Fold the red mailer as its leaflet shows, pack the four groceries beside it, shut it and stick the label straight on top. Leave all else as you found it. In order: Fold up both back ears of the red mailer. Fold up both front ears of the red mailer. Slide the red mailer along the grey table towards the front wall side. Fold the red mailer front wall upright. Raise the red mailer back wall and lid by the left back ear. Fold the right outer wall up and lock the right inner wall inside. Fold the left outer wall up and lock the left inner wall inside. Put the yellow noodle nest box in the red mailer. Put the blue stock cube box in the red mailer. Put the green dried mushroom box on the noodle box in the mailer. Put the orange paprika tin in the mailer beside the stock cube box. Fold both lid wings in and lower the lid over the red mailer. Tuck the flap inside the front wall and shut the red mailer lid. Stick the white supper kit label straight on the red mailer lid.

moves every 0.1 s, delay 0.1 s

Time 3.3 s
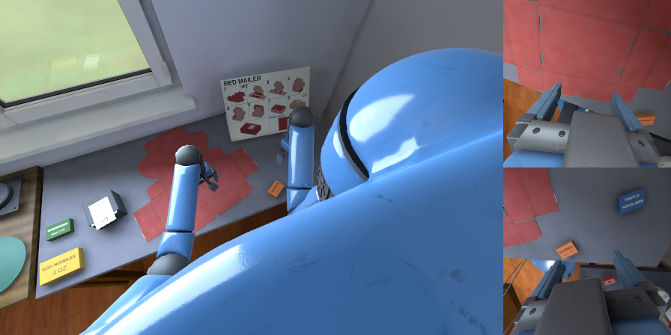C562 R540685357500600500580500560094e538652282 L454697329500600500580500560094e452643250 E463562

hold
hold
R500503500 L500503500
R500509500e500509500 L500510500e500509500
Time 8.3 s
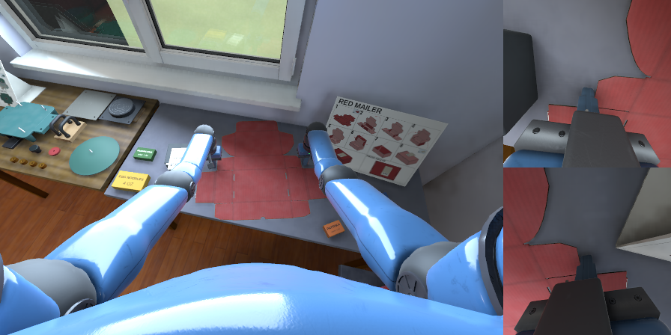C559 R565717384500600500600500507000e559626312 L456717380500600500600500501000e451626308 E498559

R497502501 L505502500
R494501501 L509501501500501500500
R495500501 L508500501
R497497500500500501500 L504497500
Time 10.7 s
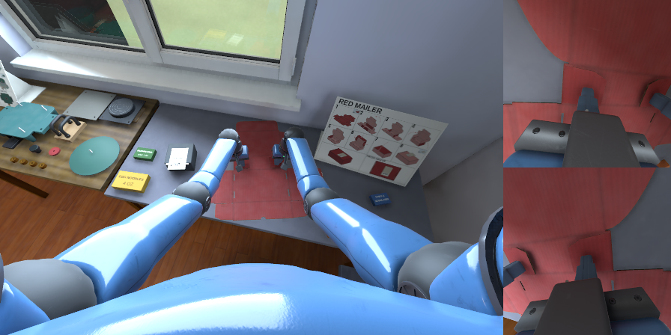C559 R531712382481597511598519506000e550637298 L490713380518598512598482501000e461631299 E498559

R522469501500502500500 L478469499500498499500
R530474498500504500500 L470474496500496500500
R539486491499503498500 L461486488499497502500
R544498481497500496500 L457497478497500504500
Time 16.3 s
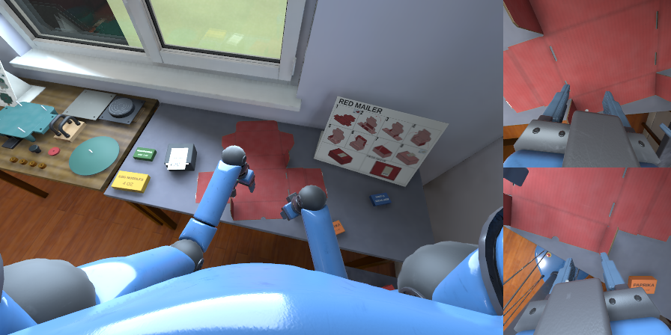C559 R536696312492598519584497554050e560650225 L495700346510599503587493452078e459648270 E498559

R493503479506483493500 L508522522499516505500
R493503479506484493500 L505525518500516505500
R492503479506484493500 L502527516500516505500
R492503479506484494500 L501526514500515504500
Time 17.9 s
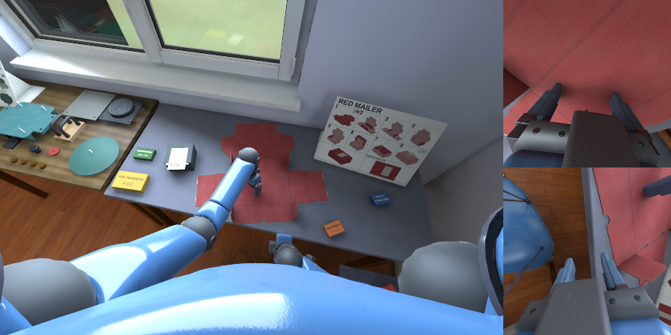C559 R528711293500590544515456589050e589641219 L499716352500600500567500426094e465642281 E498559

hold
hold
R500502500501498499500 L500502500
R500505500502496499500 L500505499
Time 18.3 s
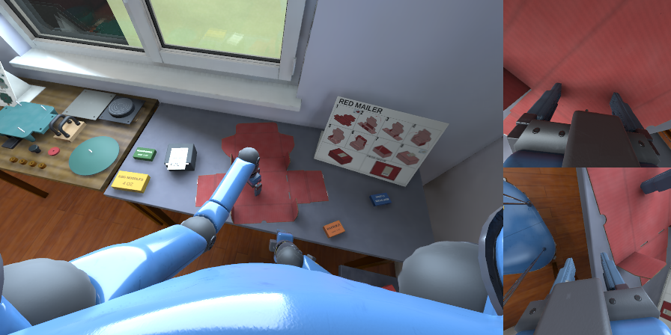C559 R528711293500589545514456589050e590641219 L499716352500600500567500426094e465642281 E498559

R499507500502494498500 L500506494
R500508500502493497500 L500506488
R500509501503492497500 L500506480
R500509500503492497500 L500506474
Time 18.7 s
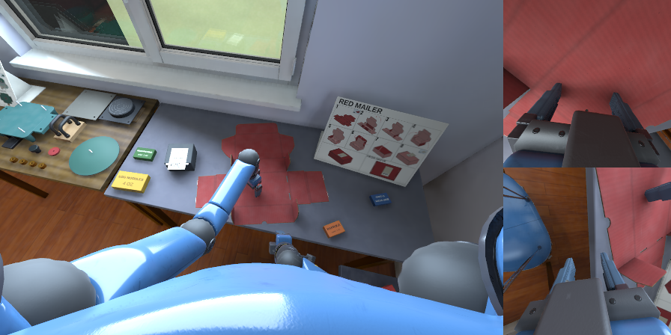C559 R528714293499588547505453588050e590641220 L499716350501600501567500426094e465643279 E498559

R500507499502494498500 L500506472
R499504500502496498500 L500506472
R500502500501498499500 L500506472
L500506474
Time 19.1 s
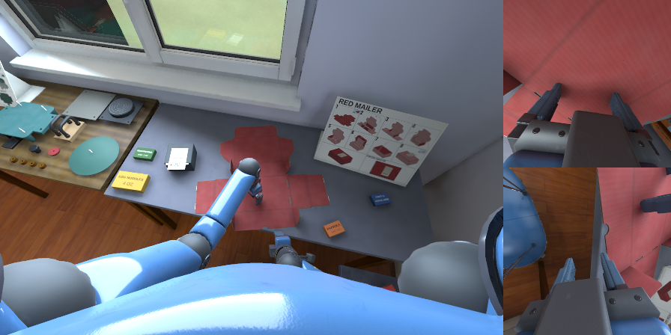C559 R527717293497586550496450586050e592641221 L500716339501600501567500426093e461648269 E498559

L500506478
L499506483
L499507490
L499509496
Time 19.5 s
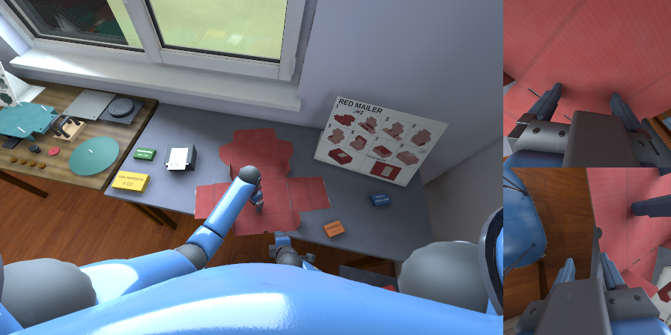C559 R527717293497587550496450586050e592641221 L500716333501600501567500426093e460649264 E498559

hold
hold
hold
L498509497500500500500
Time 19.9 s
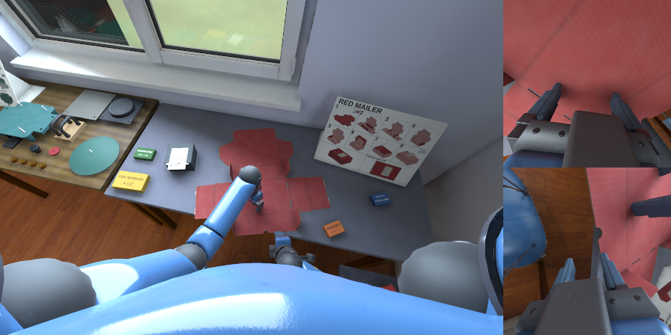C559 R527717293497586550496450586050e592641221 L500716334501600501567500426093e460649265 E498559

R500500501
R500500502
R500500503
hold
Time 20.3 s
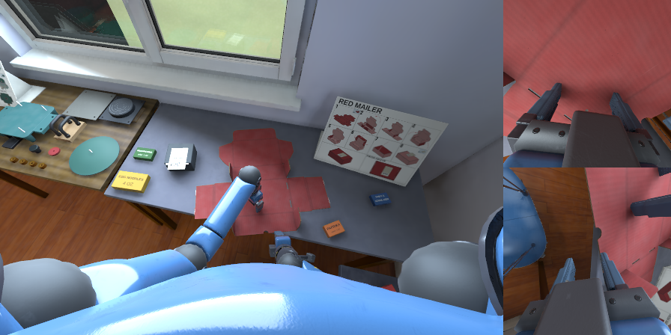C559 R527717294497586550496450586050e591641221 L500716334501600501567500426093e460649264 E498559

hold
hold
L499500501
L499492507
L499491519
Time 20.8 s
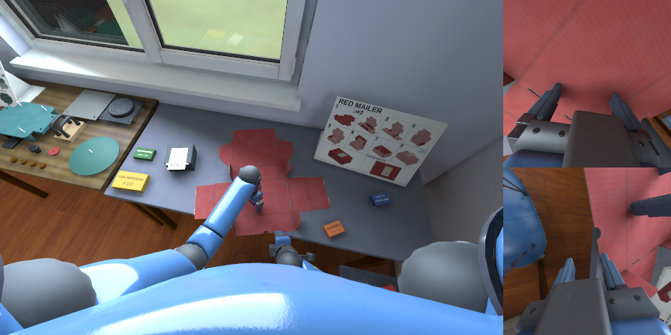C559 R527717294497587550496450586050e591641220 L500716334500600500567500426094e460649264 E498559

L499496527
L499500531
L499502530
L499507519
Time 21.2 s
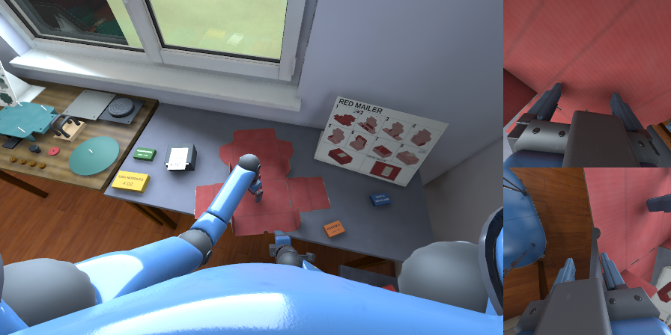C559 R527717294497587550496450586050e591641220 L499715347501600501567500426094e464645276 E498559

R501500499500499500500 L499511507
L500508495
R502500498500499500500 L501506487
R502500499500498500500 L501506480
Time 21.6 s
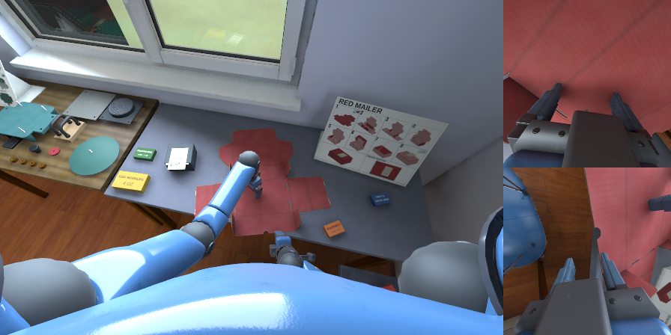C559 R528717294497586550495450586050e591641220 L500716348501600501567500426093e464644278 E498559

R503500500500498500500 L502506475
L501506473
R501500499500499500500 L501507472
L500507476
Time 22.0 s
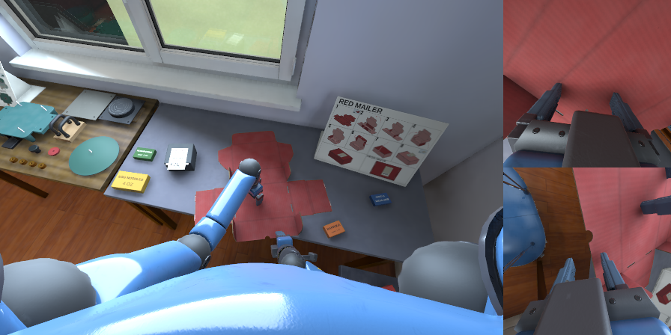C559 R529717293495587550493450586050e592640218 L501716338501600501567500426093e461648268 E498559

L500507482
L499508489
L499509495
L498509496
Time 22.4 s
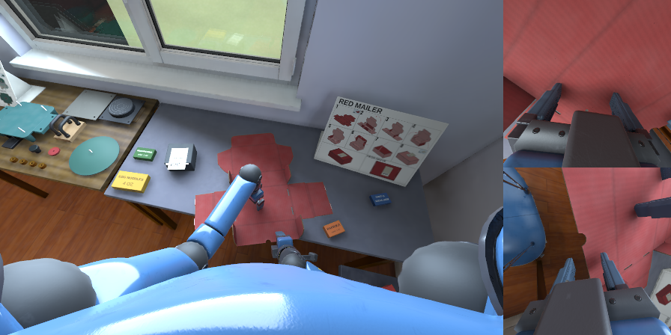C559 R529717293495587550493450586050e592640218 L501716335501600501567500426093e460649266 E498559

hold
hold
R500500514500498500500
R501500525500497500500
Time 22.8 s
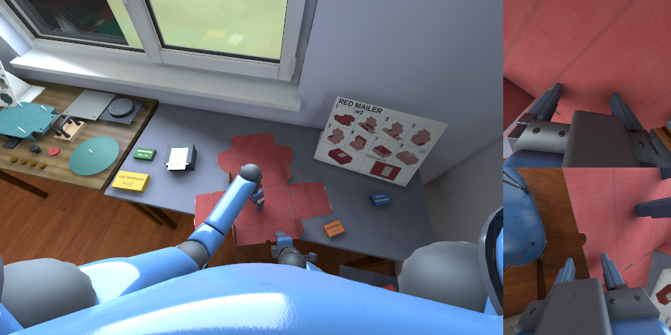C559 R529717295494587550491450586050e589641216 L501716335501600501567500426093e460649266 E498559

R501493519 L498509496
R500485508499500500500
R500480506495500499500
R499479510490500498500
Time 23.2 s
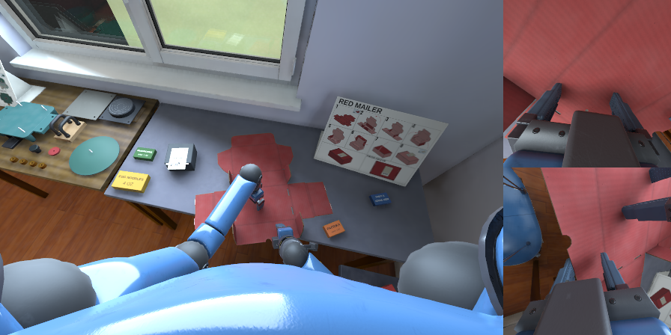C559 R529712300494588546490453588051e582642213 L501716336501600501567500426093e461649266 E498559

R498480513487500498500
R497482516486500499500
R497486518485500499500
R497490518485500498460
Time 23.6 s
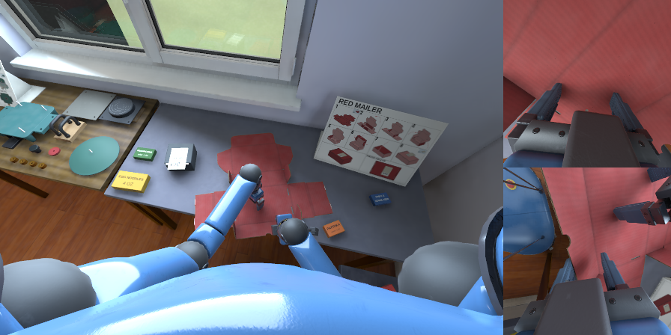C559 R529705305497597525489474596051e569648220 L501716336501600501568500426093e461649267 E498559

R498494516486500498460
R498498513488500499460
R498500513489501499500
R498503513490500499465
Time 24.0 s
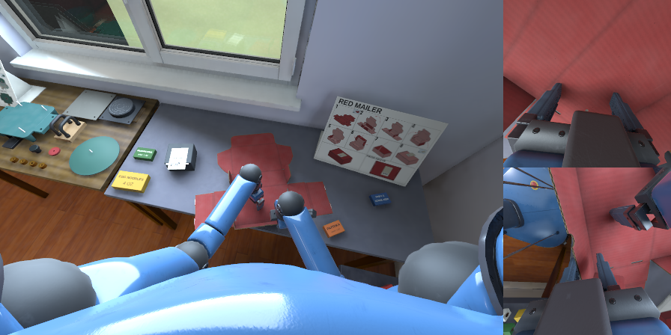C559 R528703310499600505489494599021e560652234 L501716336501600502568500426093e461649267 E498559

R499502509494500499500
hold
R499501502
R499502502 L498507496499502501500
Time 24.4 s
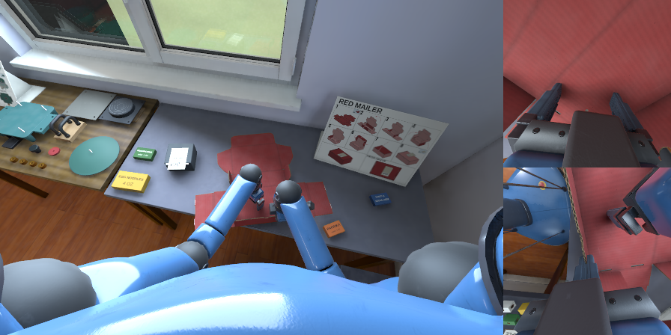C559 R528703312499600500488500599003e558653239 L501716336501600501568500426093e461649266 E498559

R499507502 L498496498499508501500
R500511502 L497484501500514500500
R500512501 L496477512501516500500
L494480521500517500500
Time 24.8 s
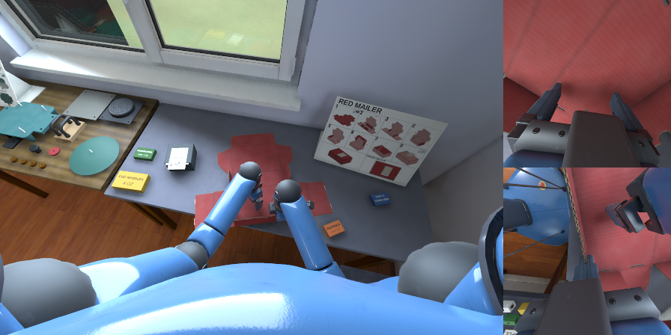C559 R528703313499600500488500599003e558653240 L500711337501600501554501416094e461649268 E498559

L493488528499517500500
L491495531499517500500
L489498531500516500500
L486499529500516501500
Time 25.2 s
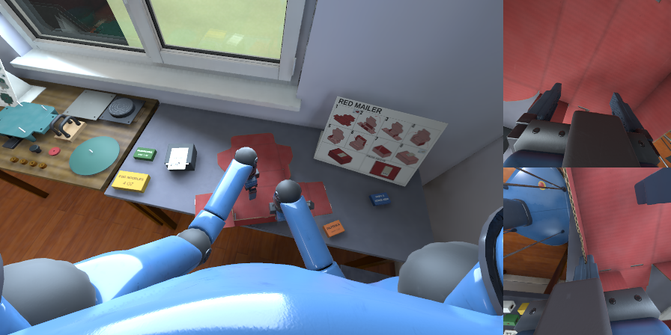C559 R528703312499600500488500599003e558653239 L496707349501600500531500405094e462645277 E498559

L480500524500516501500
L474501518500514500500
L465502509500508500500
L460503501
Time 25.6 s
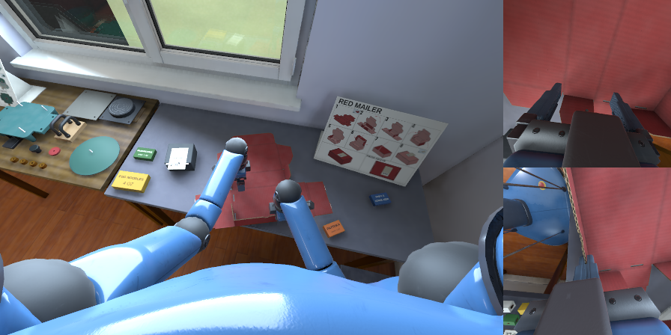C559 R528703313499600500488500599003e558653239 L487707356501600500513500401094e461643281 E498559

L473502499
L491501500
hold
hold
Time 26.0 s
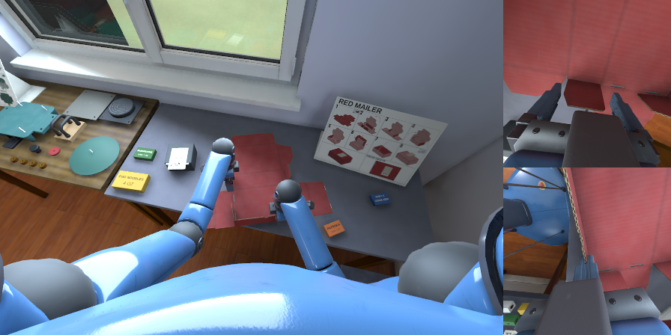C559 R528703313499600500488500599003e558653239 L477707356500600500512500401094e456645279 E498559

hold
hold
L500502503
L500502504
L500502504
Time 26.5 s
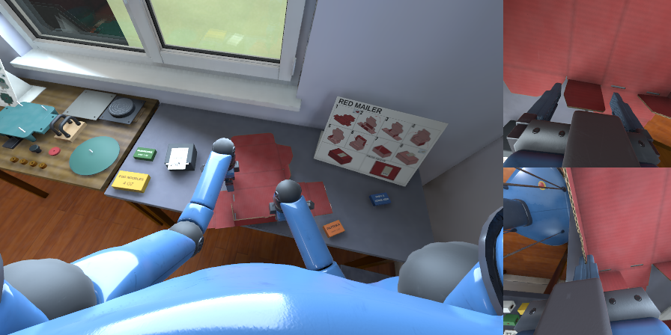C559 R528703313499600500488500599003e558653239 L477707356500600500512500401094e457645279 E498559

hold
hold
L501501502500500500490
L501501501
L500500499
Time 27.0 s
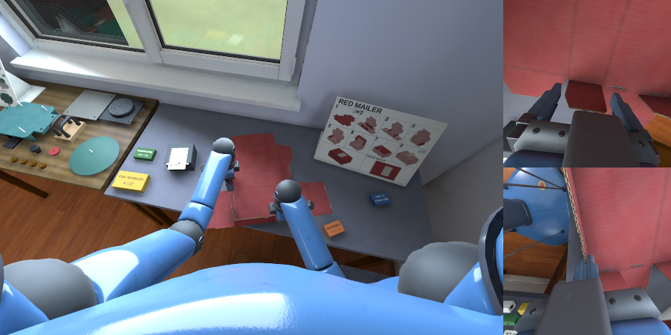C559 R528703313499600500488500599003e558653239 L477708356500600500512500401094e457645279 E498559

L500496496
L501492492
L502489487
L503488482
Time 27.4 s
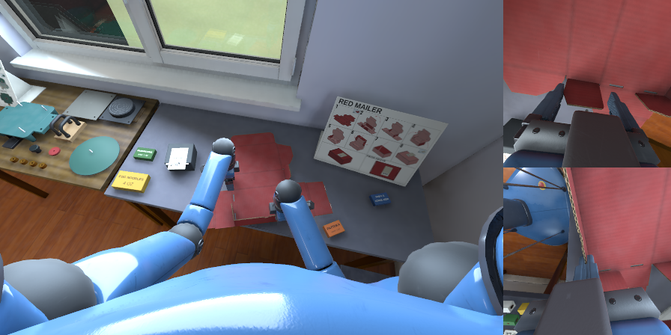C559 R528703312499600500488500599003e558653239 L478704354500600501512501401084e456646276 E498559

L503488478
L503489476
L502493474
L502497474
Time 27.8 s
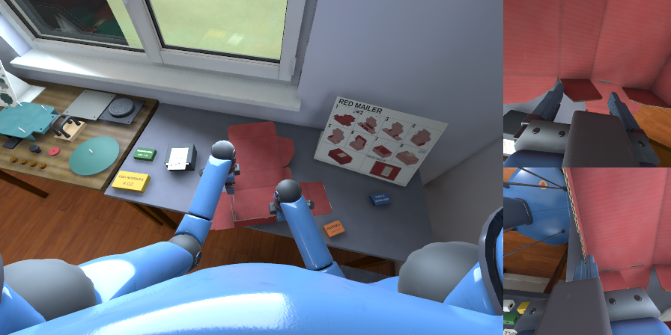C559 R528703312499600499487501599003e558653239 L479698347500600503513503401085e455648270 E498559

L503501473
L503505473
L503509473
L502512474
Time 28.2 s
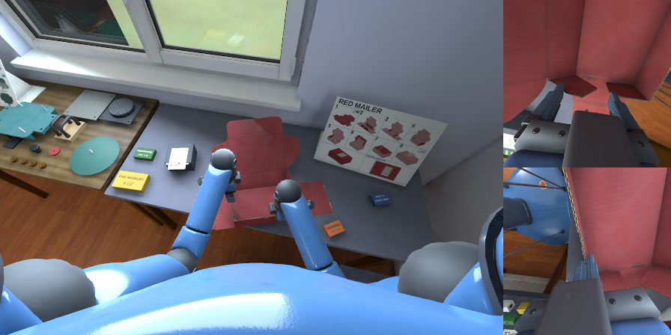C559 R528703313499600500487500599003e558653240 L480696336500600504512504401084e453651259 E498559

L501512479495501500500
L501511486494500500488
L500512494
R500512501500502499528 L499515499
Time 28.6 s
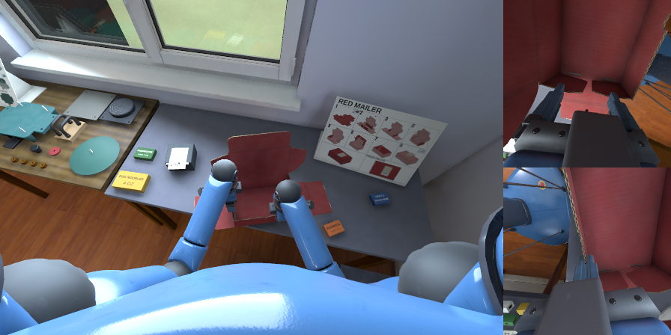C559 R528703313499600500487500599003e558653240 L481697328500600502512501401083e451652255 E498559

R500509501 L499515500
R499506502
R499502502
R499493502
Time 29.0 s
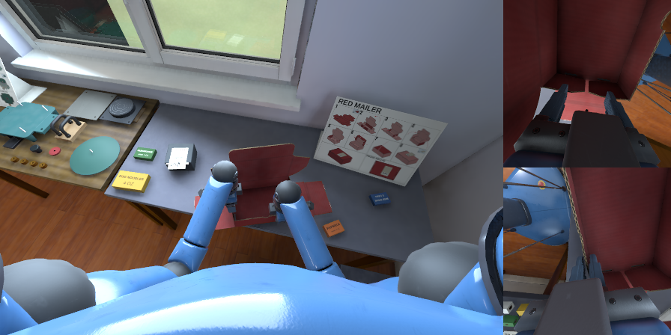C559 R527704313499600500488500599027e557653239 L481698327500600500512500401071e451652254 E498559

R500482501505505500500
R501474502510510501470
R508477506507514501500
R517484510502517500500
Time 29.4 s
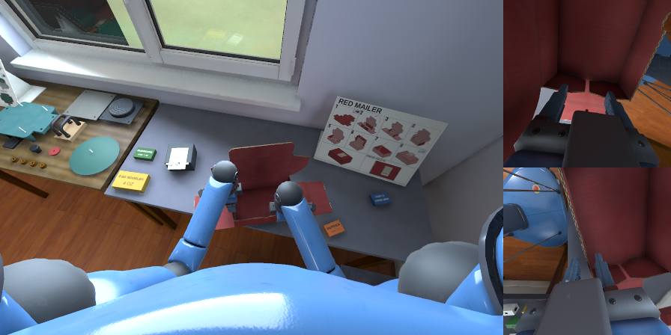C559 R528695313499600510498490600031e559652236 L481698327500600501512501401071e451652255 E498559

R522492514499518500500
R524498514498518501500
R525501514499517501500
R525501513499517500500
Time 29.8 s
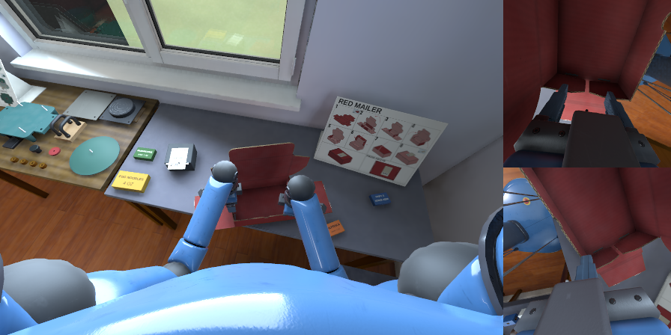C559 R537692317500600509522491597000e557652237 L481698327500600501512501401071e451652254 E498559

R525502513499518500500
R525502514498518501500
R525502514498517501500
R525502514499517500500
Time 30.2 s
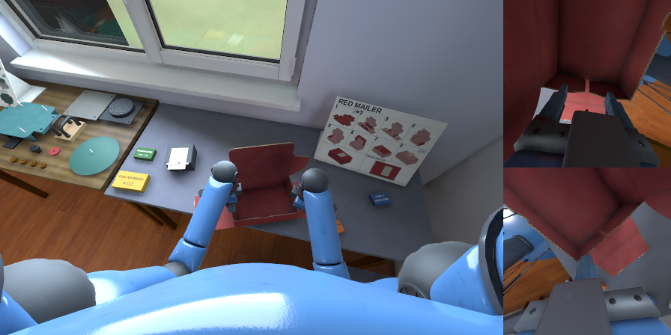C559 R549692323501600507550494586000e555653243 L481698327500600501512501401071e451652254 E498559

R524503513499518500500
R524502514499518500500
R525502513499517500500
R525502513499517501500
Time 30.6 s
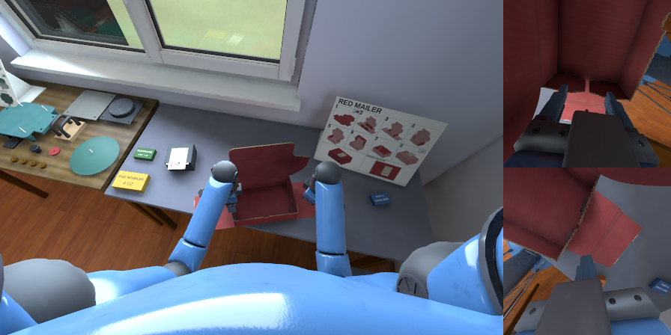C559 R560693328502600505571495570000e554653248 L481698327500600501512501401071e451652254 E498559

R525503513498518501500
R525503514498518500500
R525502514499517500500
R525502514499517501500
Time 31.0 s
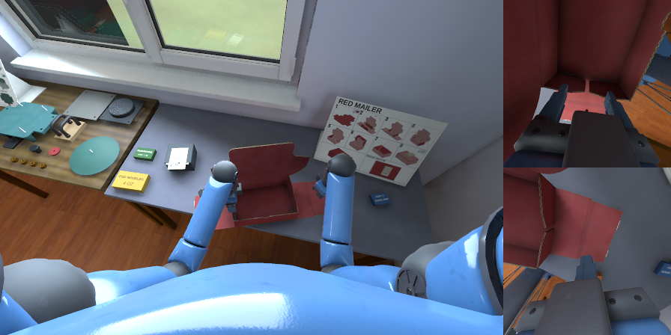C559 R570693332501600503586497551000e556653254 L481698327500600501512501401071e451652254 E498559

R525502514499517501500
R524502513499517500500
R524502513499518500500
R523505513499517501500
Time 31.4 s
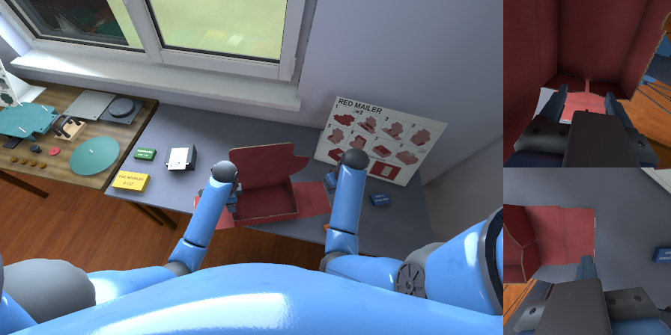C559 R581694337500600502596499527000e559652262 L481698327500600501512501401071e451652254 E498559

R515521509499510500500
R506537504
R502544502
R501542502
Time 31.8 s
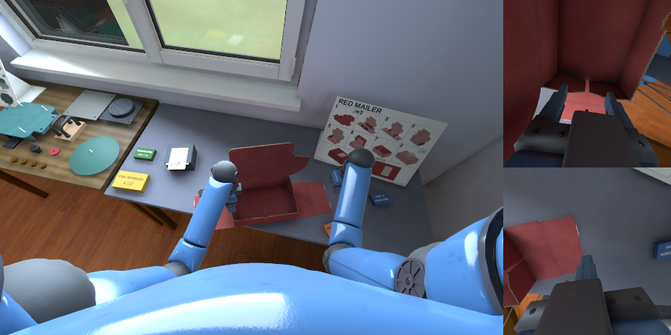C559 R588705340500600500599500511000e561651265 L481698327500600501512501401071e451652254 E498559

R500527502
R500509502
hold
hold
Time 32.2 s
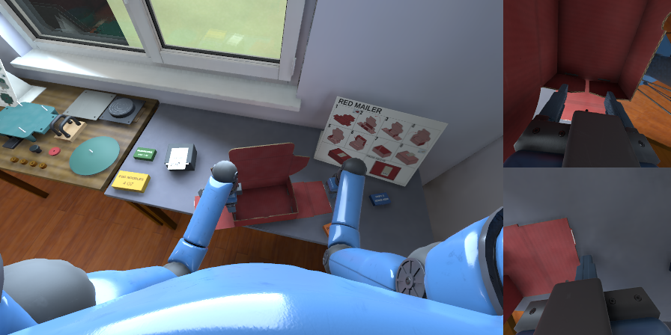C559 R589714340500600501599500512000e561651265 L481699327500600501512501401071e451652254 E498559

hold
hold
R500502503
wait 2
R499501502
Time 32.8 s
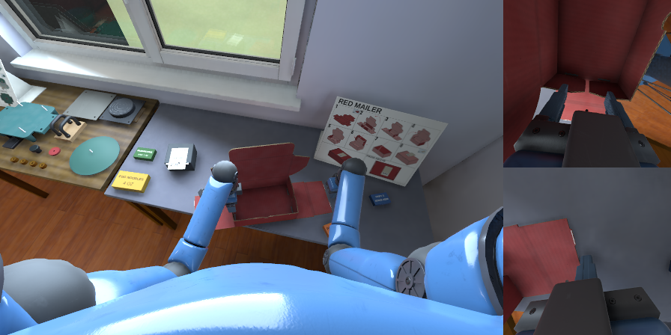C559 R589714340500600501599500512000e561651266 L481698327500600501512501401071e451652254 E498559

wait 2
R499501504
R498502505500499500500
R497508504
R497513503499499500500
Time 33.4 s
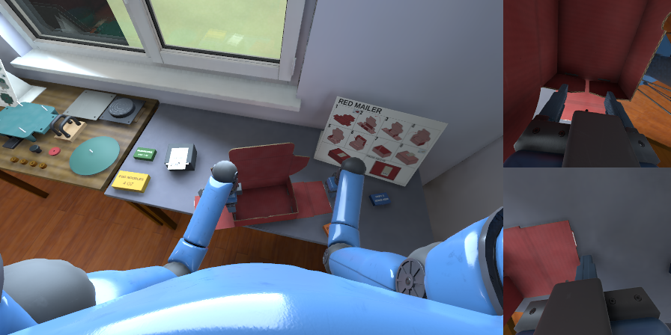C559 R588715341500600501599500512000e561651266 L481698327500600501512501401071e451652254 E498559

R495510502
R493503501500500501500
R494500500502500504500
R497497501503500507500
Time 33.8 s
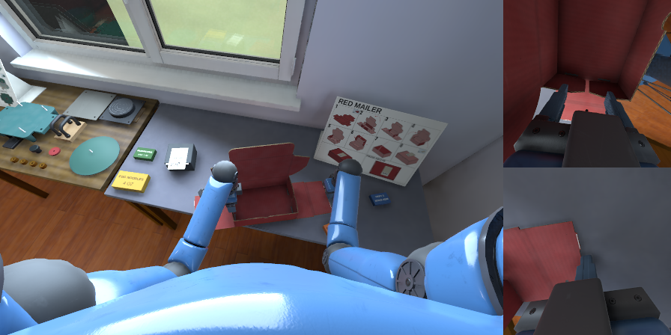C559 R586717341498600502599501513000e561651266 L481699327500600500512500401071e451652254 E498559

R497491501503499512500
R496486502504499517500
R494483502502499519500
R491482501500498519500
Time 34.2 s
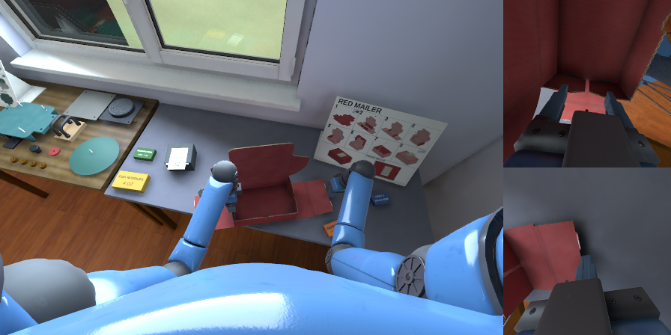C559 R586712341480598506597519514000e562651265 L481698327500600501513501401071e451652254 E498559

R487482500500498518500
R483482499500498518500
R478485499498498519500
R474490498497497519500
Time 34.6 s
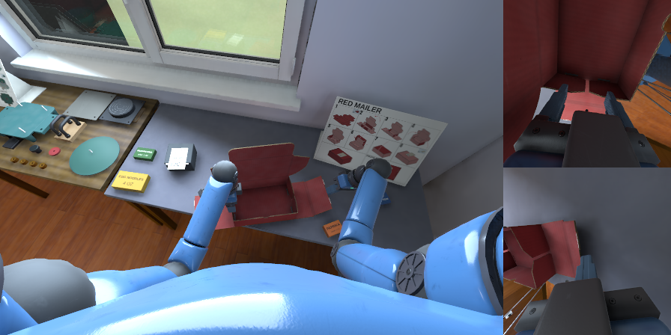C559 R579703340451587505586547517000e567649269 L481699327500600500513500401071e451652255 E498559

R473497498497497518500
R475505498497498517500
R481514499498498515500
R487519501498498512500
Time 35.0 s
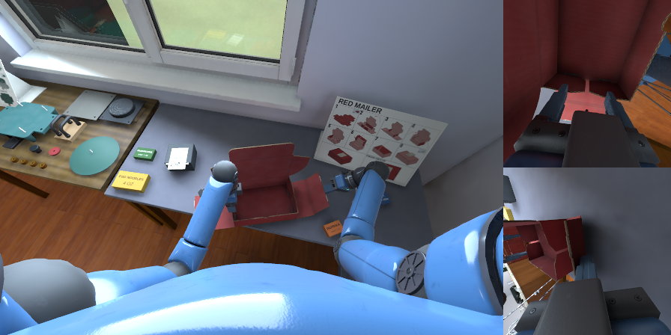C559 R569704339431572500571568518000e569648272 L481698327500600500512500401071e451652254 E498559

R492521501499499507500
R495518501500500502540
R497509501500500500540
R498500501499500500540
